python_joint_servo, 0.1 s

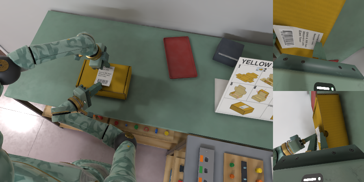R joints 45 0 -77 91 17 -143 45, 505 -30 96, 84 -47 -28, -31 0 -95, 12. L joints 99 -3 -115 47 129 -64 -25, 626 -38 92, 17 -26 -95, 99 6 16, 0. Torso joints 302. Base. Camera 167 -275 903, 40 8 -92, 19 -98 0
right.servo_j([0.788, -0.001, -1.342, 1.586, 0.290, -2.505, 0.781])
right.gripper.move(0.012)
left.servo_j([1.724, -0.046, -2.004, 0.826, 2.247, -1.112, -0.439])
left.gripper.move(0.000)
torso.move(0.302)
base.move(0.000, 0.000, 0.000)

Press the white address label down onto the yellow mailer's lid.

right.servo_j([0.775, 0.092, -1.397, 1.761, 0.289, -2.469, 0.752])
left.servo_j([1.712, -0.053, -2.005, 0.808, 2.241, -1.107, -0.451])
